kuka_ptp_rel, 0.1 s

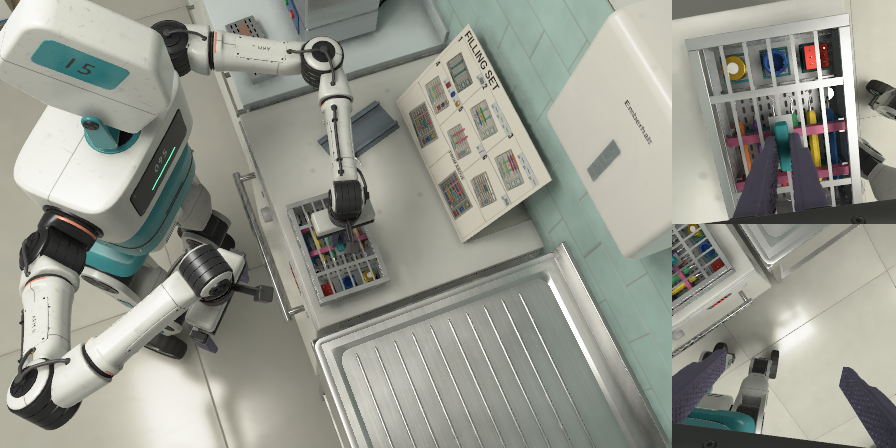R joints 133 47 -99 105 -56 104 -120, 377 -213 345, 0 0 -100, 0 -100 0, 128. L joints 87 22 -92 85 89 -88 14, 490 83 78, -3 0 -100, -76 -65 3, 14. Torso joints 397. Base. Camera 631 -430 1576, -10 34 -93, 93 36 3

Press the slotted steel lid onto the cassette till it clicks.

R: PTP_REL {A1 -0.03, A2 -0.03, A3 -0.02, A4 -0.05, A5 -0.02, A6 0.00, A7 -0.03}
L: PTP_REL {A1 -0.01, A2 -0.02, A3 0.00, A4 -0.07, A5 0.01, A6 0.00, A7 -0.05}
L: GRIP(0.0)
